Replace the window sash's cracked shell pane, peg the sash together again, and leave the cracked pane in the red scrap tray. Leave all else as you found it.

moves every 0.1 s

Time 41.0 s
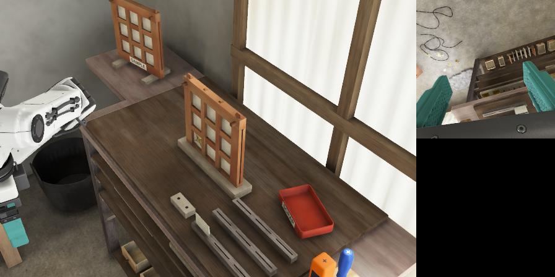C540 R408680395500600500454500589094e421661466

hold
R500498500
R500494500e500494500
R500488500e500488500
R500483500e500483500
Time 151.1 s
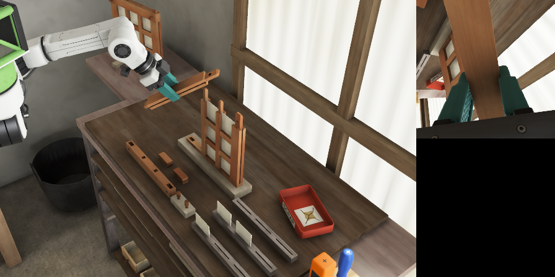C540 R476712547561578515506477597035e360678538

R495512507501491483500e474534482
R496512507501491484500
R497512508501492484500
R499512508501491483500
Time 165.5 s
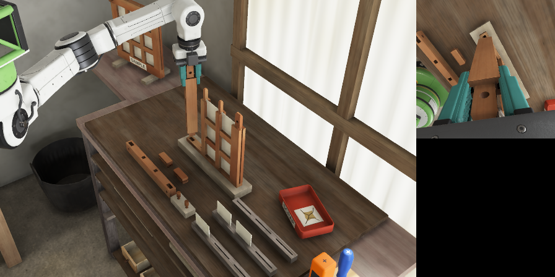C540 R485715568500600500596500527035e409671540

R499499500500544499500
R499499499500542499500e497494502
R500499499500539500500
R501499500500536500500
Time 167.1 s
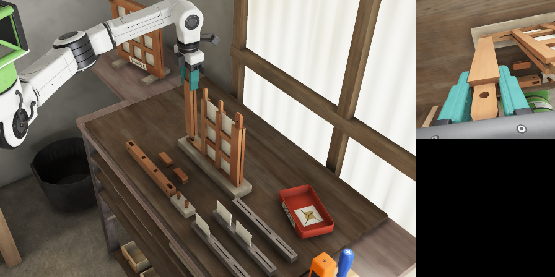C540 R484718568500600500558500418035e407670540

R499509500
R500508500
R500508500
R500508499
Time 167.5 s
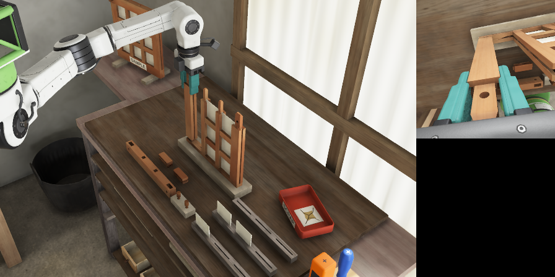C540 R484722568500600500558500418035e407673540

R500507499
R500506500
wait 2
R500504500
R500506500
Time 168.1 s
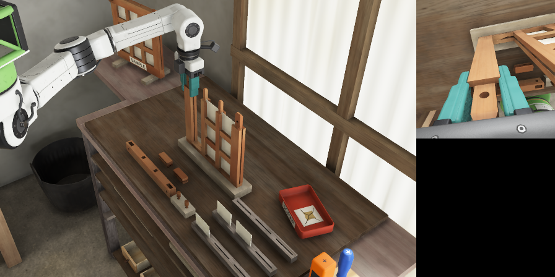C540 R484724568500600500558500418035e407674540

R500508500e499500500
R499510500
R499509500
hold
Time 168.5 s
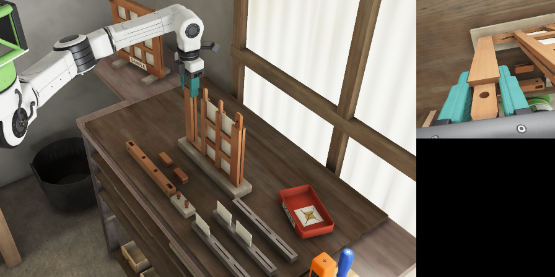C540 R484724568500600500558500418035e407673540

hold
R500506500
R500503500
R500500500
R500497500
R500496500
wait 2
R500498500500500499511
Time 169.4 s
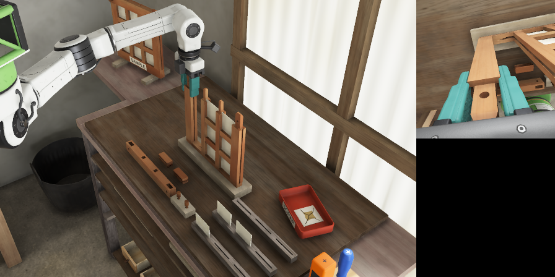C540 R484724568499600500558501418035e407673540

hold
R500499500
R500500500
hold
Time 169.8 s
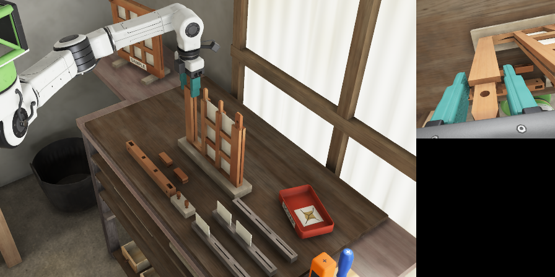C540 R484724568500600500558500418046e407673540

R499501500
hold
hold
hold
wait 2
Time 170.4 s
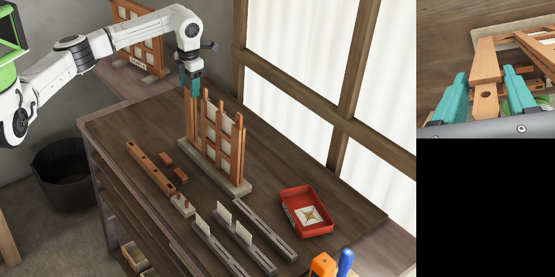C540 R484724568500600500558500418046e407673540

R492497494
R484495487
R477494478500497500500
R477495471500493500500
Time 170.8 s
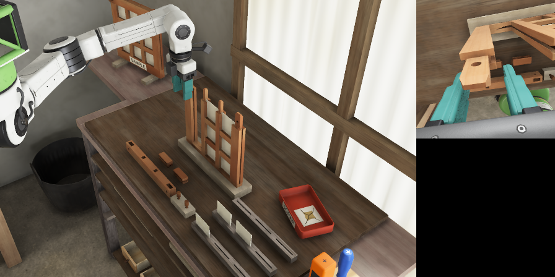C540 R477722561500600500560500420046e399675541

R484499467500487500500e477499503
R493503465499483501500e487495502
R498506464499481501500
R500507464499480500500
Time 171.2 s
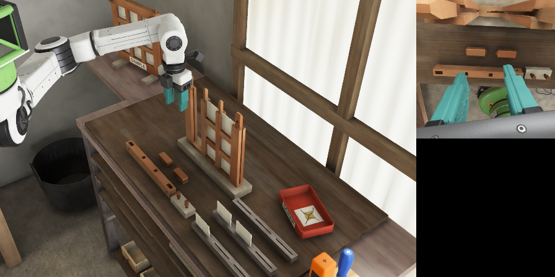C540 R475724547500600500578500437046e393675542

R501508465500480500500
R501507465500480500500
R501507465500480500500
R501508465499480500500e504508498
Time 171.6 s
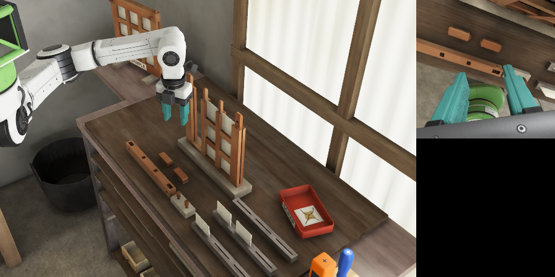C540 R475727532500600501592500462046e393681541

R503510464499481500500e507500499
R505510463500481500500e511498499
R506512462500480500500e514505497
R507514461500480500500
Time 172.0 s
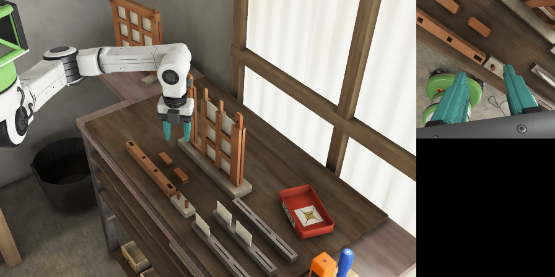C540 R477732517500600501599500489046e397682540

R510516460500480500500
R513518459499480500500
R516521458499480500500
R517523456500480500500
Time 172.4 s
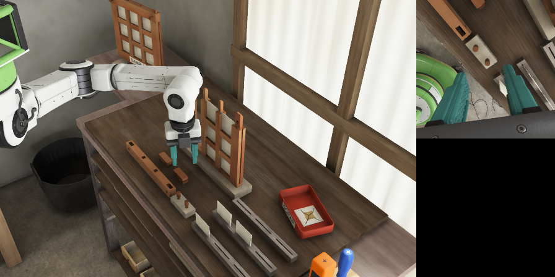C540 R483740500500600500598500518046e407690536

R518524455500480500500
R519524456500480500500
R520525456500481500500e532518479
R519525457500481500500
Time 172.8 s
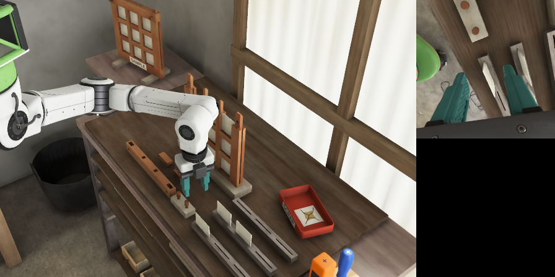C540 R491751481500600500590500545046e421698528

R516526464500484500500
R511527474500488499500
R506527485500493499500
R503527493
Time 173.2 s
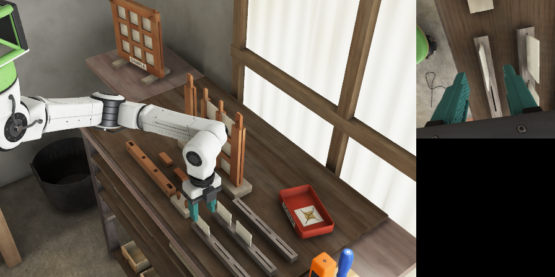C540 R495762471500600500582500558046e428706520

R501524498
R500520500
R500512500
hold
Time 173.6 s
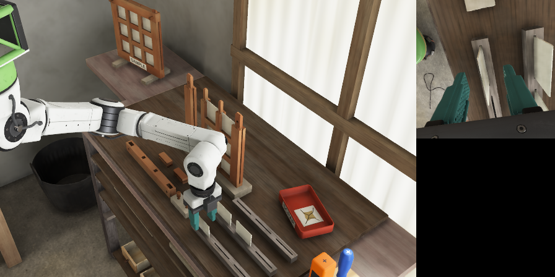C540 R495769471500600500582500558046e427710518

R500499500
hold
hold
R500500500500500500496
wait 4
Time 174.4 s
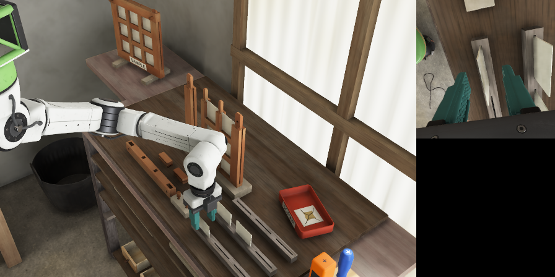C540 R495769471500600500582500558042e427710518

R500499500500500500496
hold
R500499500500500500496
hold
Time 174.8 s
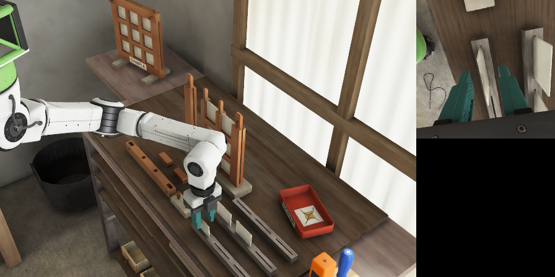C540 R495769471500600500582500558034e427710518

R500500500500500500496
hold
R500500500500500500496
hold
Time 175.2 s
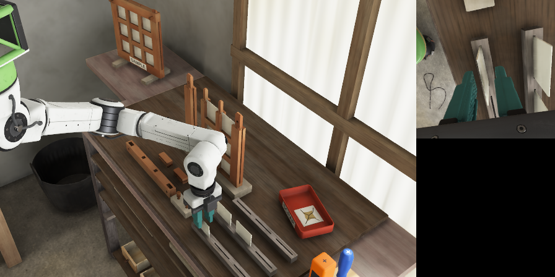C540 R495769471500600500582500558026e427710518

R499500500500500500496
hold
R500499499500500500496
hold
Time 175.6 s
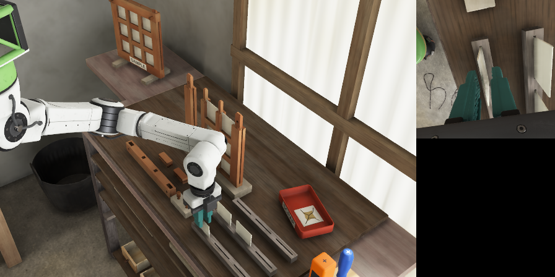C540 R495769471500600500582500558018e427710518

R500500500500500500496
hold
R500500500500500500496
hold
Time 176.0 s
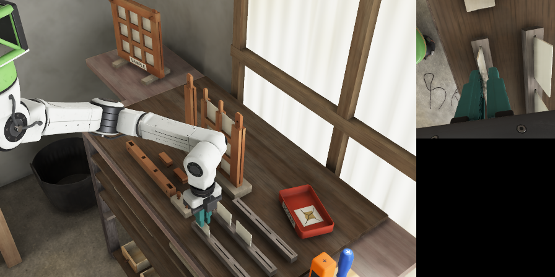C540 R495769471500600500582500558010e427710518

R500499500500500500497
hold
R500500500500500500497
hold
